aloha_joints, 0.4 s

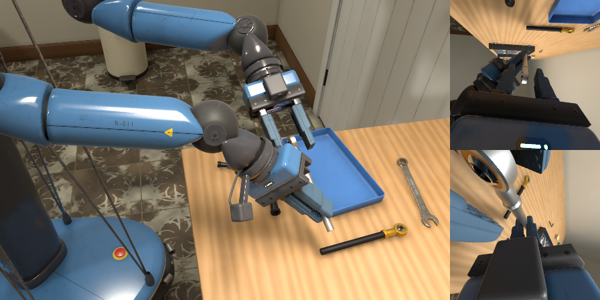R joints -32 23 59 -22 -34 -59, 657 87 102, 75 21 -63, 61 14 78, 11. L joints 11 0 91 57 -56 -80, 581 155 151, 69 -58 -44, 70 70 16, 42. Torso joints 780. Camera 715 -350 627, -34 64 -69, 88 47 0
[0.194, -0.002, 1.590, 1.000, -0.985, -1.394, 0.44, -0.557, 0.396, 1.036, -0.392, -0.599, -1.031, 0.11, 0.780]

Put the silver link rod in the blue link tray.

[0.237, 0.048, 1.515, 1.096, -1.092, -0.922, 0.44, -0.557, 0.395, 1.039, -0.389, -0.600, -1.033, 0.00, 0.780]
